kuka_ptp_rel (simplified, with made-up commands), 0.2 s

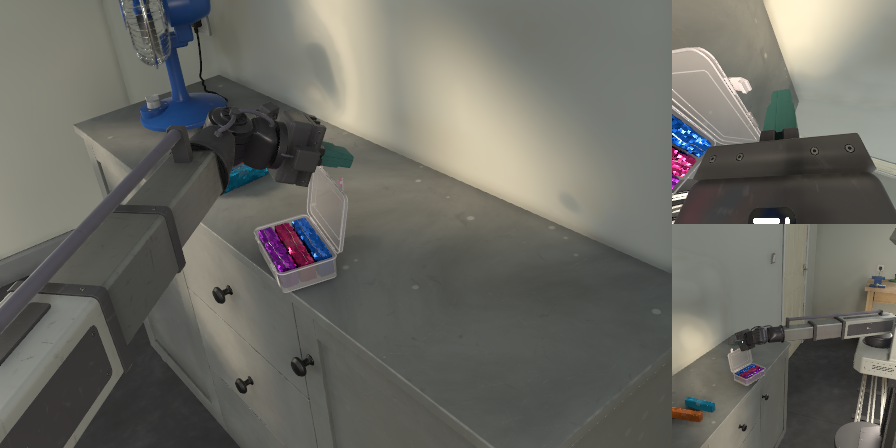R joints -39 129 129 -60 -59 -16, 719 369 165, 87 -25 -43, 41 -12 90, 0. Torso joints 573. Base. Camera 170 -412 644, 47 70 -53, 79 -61 -10

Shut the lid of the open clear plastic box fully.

PTP_REL {A1 0.49, A2 2.8, A3 2.8, A4 3.89, A5 -0.75, A6 -2.41}
SET_torso({t1 -1.3})
